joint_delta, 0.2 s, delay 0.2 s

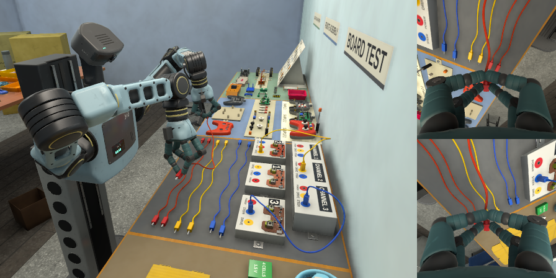R joints 142 39 -112 117 -62 92 -87, 390 -152 127, 16 -17 -97, 89 -39 22, 0, tips 19 -4 109, 19 8 109, -19 12 130, -19 -12 130. L joints 149 59 -117 127 -64 98 -102, 360 235 126, 15 15 -98, -94 -29 -18, 0, tips 19 4 109, 19 -8 109, -19 -12 130, -19 11 130. Torso joints 482. Base. Camera 612 -814 539, -21 88 -43, 97 22 -1

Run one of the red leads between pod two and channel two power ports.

R505435525359461438590500t500501498i500497498m500490496r500509497 L522515529401489457540501t500499499i500503499m500514493r500486493 B500500500
